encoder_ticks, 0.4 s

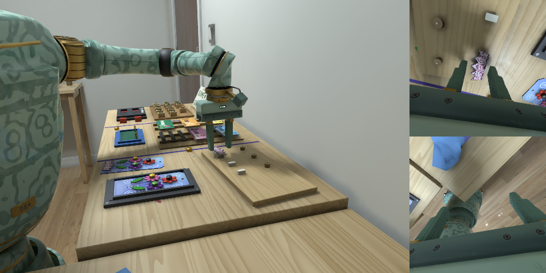R joints 162 59 -121 128 158 -109 96, 385 -256 1025, 0 0 -100, 0 -100 0, 110. L joints 93 61 -80 108 121 -112 31, 507 313 843, 0 0 -100, -79 -62 0, 39. Torso joints 199. Base. Camera 702 -398 1103, -30 90 -31, 95 30 -3
3890,2720,669,3509,3845,809,3143,110,3108,2743,1143,3273,3428,775,2395,39,199,0,0,2048

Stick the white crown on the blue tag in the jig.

3890,2720,669,3509,3845,809,3143,110,3095,2742,1143,3274,3411,789,2389,39,199,0,0,2048
